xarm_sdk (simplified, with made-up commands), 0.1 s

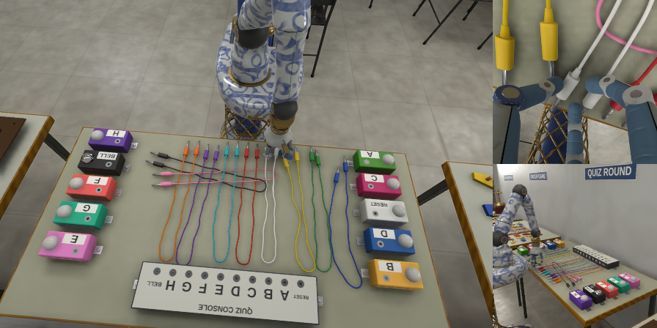R 330 115 26, -6 1 -100, -12 -99 0, 30, tips 0 -23 147, 20 11 146, -20 12 146. Base. Camera 858 25 844, -49 -1 -87, -7 100 3
arm.set_servo_cartesian([330.4, 115.0, 26.5, -179.7, 3.5, -6.9])
arm.set_gripper_position(178)
arm.move_thumb(0.0, -23.2, 146.9)
arm.move_index(19.6, 11.2, 146.4)
arm.move_middle(-19.6, 11.5, 146.4)
base.move(0.0, 0.0, 0.0)

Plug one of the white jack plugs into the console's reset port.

arm.set_servo_cartesian([329.5, 114.6, 17.4, -179.7, 3.5, -6.9])
arm.set_gripper_position(180)
arm.move_thumb(0.0, -23.5, 147.0)
arm.move_index(19.8, 11.4, 146.5)
arm.move_middle(-19.9, 11.8, 146.5)
base.move(0.1, 0.1, 0.0)
